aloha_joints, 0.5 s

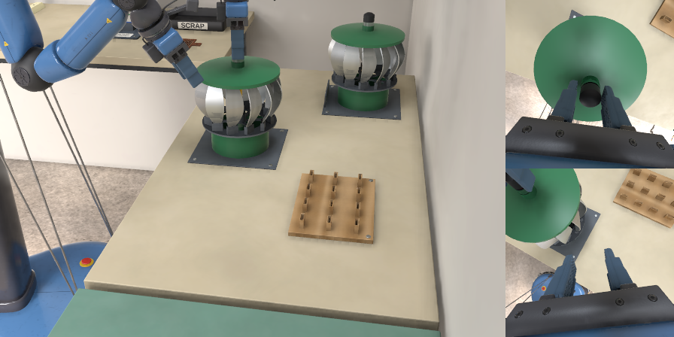R joints 21 9 123 22 -109 146, 512 -297 259, 46 21 -86, 42 -91 0, 46. L joints -33 56 46 0 -102 -146, 616 -135 255, 0 0 -100, 1 -100 0, 39. Torso joints 803. Base. Camera 604 -1564 750, 3 87 -50, 100 -4 -1
[-0.580, 0.983, 0.803, 0.000, -1.787, -2.552, 0.41, 0.371, 0.162, 2.151, 0.392, -1.904, 2.544, 0.49, 0.803, 0.000, 0.000, 0.000]

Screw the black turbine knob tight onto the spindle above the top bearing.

[-0.581, 0.983, 0.804, 0.001, -1.788, -2.184, 0.41, 0.371, 0.162, 2.151, 0.392, -1.904, 2.544, 0.49, 0.803, 0.000, 0.000, 0.000]
